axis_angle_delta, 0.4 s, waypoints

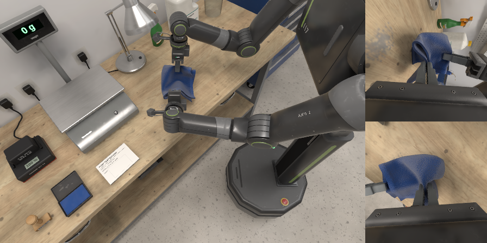R 537 -221 1044, 12 5 -99, 1 -100 -5, 7. L 541 -100 1018, 3 -91 -42, -6 -42 91, 2. Camera 444 473 1743, 8 -51 -85, -100 -2 -8

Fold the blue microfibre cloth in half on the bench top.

right position: 0.1 4.3 -1.1; rotation: -0.36 0.93 -0.08 4.6; gripper: 0.4
left position: 0.0 4.4 -1.1; rotation: 0.69 0.73 0.03 3.3; gripper: 0.0
